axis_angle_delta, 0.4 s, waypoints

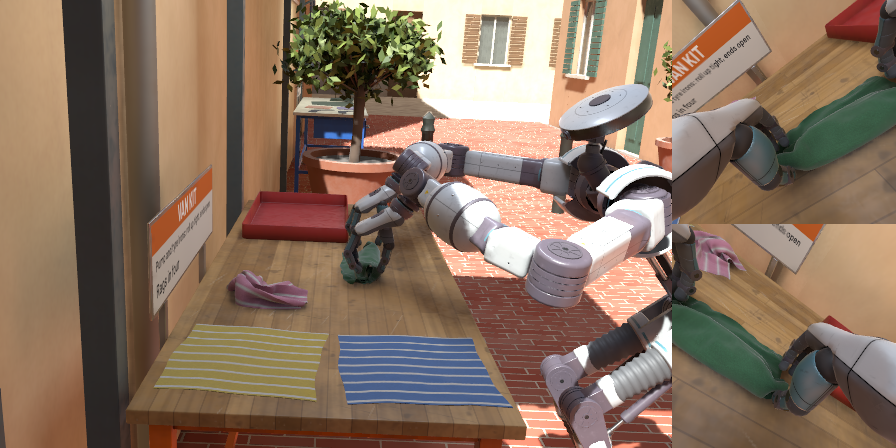R 792 -60 896, 0 0 -100, 100 5 0, 39, tips 21 28 153, 30 88 154, 6 88 155. L 795 191 897, 0 1 -100, -100 4 0, 38, tips 21 -29 154, 30 -87 155, 5 -87 154. Base. Camera 881 1900 1459, 0 -97 -26, -100 -2 4

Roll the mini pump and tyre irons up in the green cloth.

right position: 0.1 0.3 3.1; rotation: -0.02 0.02 1.00 1.5; gripper: 5.7; thumb: 0.1 -1.0 0.0; index: 0.0 1.0 0.0; middle: 0.0 0.9 0.0
left position: 0.1 -0.4 3.0; rotation: -0.01 -0.02 -1.00 1.8; gripper: 5.5; thumb: 0.1 0.9 0.0; index: 0.0 -0.9 0.0; middle: 0.0 -0.9 0.0
base: 0.0 0.0 0.0
